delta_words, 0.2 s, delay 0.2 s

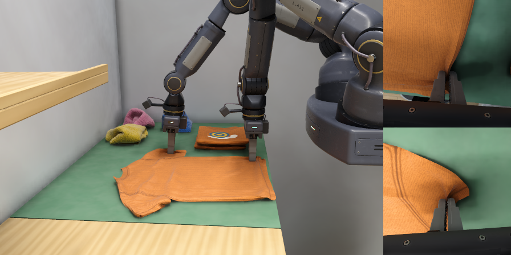R -75 397 1258, -9 100 1, 6 -1 100, 2. L 178 398 1175, -1 100 0, 7 0 100, 6. Base. Camera 1192, 0 25 97, 100 2 0

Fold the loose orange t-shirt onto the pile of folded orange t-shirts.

R down 3 near 2 tipaway 0 open 3 L down 3 near 4 tipaway 0 open 1 B500500500
